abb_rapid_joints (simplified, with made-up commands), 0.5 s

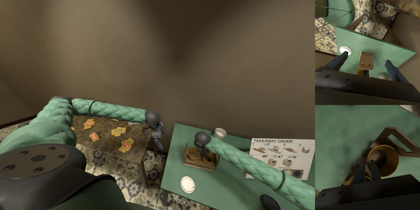R joints 51 32 -84 109 -142 96 100, 649 -73 104, 22 -23 -95, -42 -90 12, 17. L joints 55 65 -81 134 65 -64 -7, 523 206 234, 9 -32 -94, 96 27 0, 110. Torso joints 925. Base. Camera 140 43 876, 69 36 -63, 47 -89 0
T_ROB_R: MoveAbsJ [51.2,32.5,-83.7,108.9,-141.7,96.0,99.5], v10, fine, tool0;
T_ROB_R: g_MoveTo 16.9;
T_ROB_L: MoveAbsJ [54.7,65.4,-81.1,133.6,65.0,-63.5,-6.5], v10, fine, tool0;
T_ROB_L: g_MoveTo 109.5;
Set_torso [925.1];
Set_base [0.0,0.0,0.0];

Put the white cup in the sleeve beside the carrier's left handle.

T_ROB_R: MoveAbsJ [55.9,35.0,-82.2,113.6,-138.6,96.9,95.9], v150, fine, tool0;
T_ROB_R: g_MoveTo 35.5;
T_ROB_L: MoveAbsJ [54.7,65.4,-81.1,133.7,65.1,-63.6,-6.5], v10, fine, tool0;
Set_base [0.0,0.1,0.0];
